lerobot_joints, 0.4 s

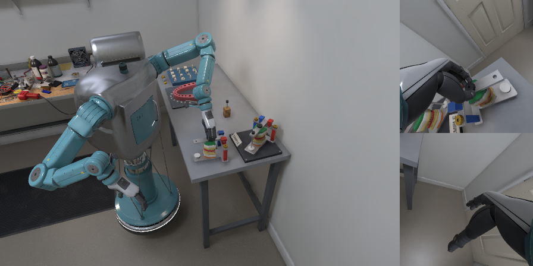R joints -26 47 44 144 58 -86 19, 318 -395 112, -9 0 -100, 100 0 -9, 96, tips 15 -12 123, 21 106 124, 4 106 125. L joints 124 29 -126 118 62 -36 63, 472 51 139, 0 1 -100, -73 68 1, 19, tips 16 -30 124, 24 -64 125, 6 -64 125. Torso joints 269. Base. Camera 828 -822 963, -32 69 -65, 92 39 -4
{"right_j1.pos": -26.5, "right_j2.pos": 47.5, "right_j3.pos": 43.8, "right_j4.pos": 143.8, "right_j5.pos": 57.8, "right_j6.pos": -85.9, "right_j7.pos": 18.6, "right_grip.pos": 100, "right_thumb_x.pos": 15.0, "right_thumb_y.pos": -12.0, "right_thumb_z.pos": 123.1, "right_index_x.pos": 21.2, "right_index_y.pos": 105.6, "right_index_z.pos": 124.3, "right_middle_x.pos": 4.0, "right_middle_y.pos": 106.3, "right_middle_z.pos": 125.3, "left_j1.pos": 124.3, "left_j2.pos": 28.6, "left_j3.pos": -126.1, "left_j4.pos": 117.9, "left_j5.pos": 62.4, "left_j6.pos": -35.6, "left_j7.pos": 63.3, "left_grip.pos": 20, "left_thumb_x.pos": 15.6, "left_thumb_y.pos": -29.8, "left_thumb_z.pos": 123.7, "left_index_x.pos": 24.0, "left_index_y.pos": -64.2, "left_index_z.pos": 124.9, "left_middle_x.pos": 6.2, "left_middle_y.pos": -63.9, "left_middle_z.pos": 125.1, "t1.pos": 269.5, "forward.pos": 0.0, "left.pos": 0.0, "turn_left.pos": 0.0}

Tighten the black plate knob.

{"right_j1.pos": -26.4, "right_j2.pos": 47.6, "right_j3.pos": 43.9, "right_j4.pos": 143.8, "right_j5.pos": 58.0, "right_j6.pos": -86.1, "right_j7.pos": 18.8, "right_grip.pos": 100, "right_thumb_x.pos": 15.0, "right_thumb_y.pos": -12.0, "right_thumb_z.pos": 123.1, "right_index_x.pos": 21.2, "right_index_y.pos": 105.6, "right_index_z.pos": 124.3, "right_middle_x.pos": 4.0, "right_middle_y.pos": 106.3, "right_middle_z.pos": 125.3, "left_j1.pos": 121.3, "left_j2.pos": 31.2, "left_j3.pos": -124.8, "left_j4.pos": 108.9, "left_j5.pos": 101.8, "left_j6.pos": -26.2, "left_j7.pos": 0.3, "left_grip.pos": 5, "left_thumb_x.pos": 15.7, "left_thumb_y.pos": -43.7, "left_thumb_z.pos": 120.0, "left_index_x.pos": 22.8, "left_index_y.pos": -57.6, "left_index_z.pos": 122.9, "left_middle_x.pos": 6.1, "left_middle_y.pos": -56.0, "left_middle_z.pos": 122.2, "t1.pos": 268.5, "forward.pos": 0.0, "left.pos": 0.1, "turn_left.pos": 0.0}
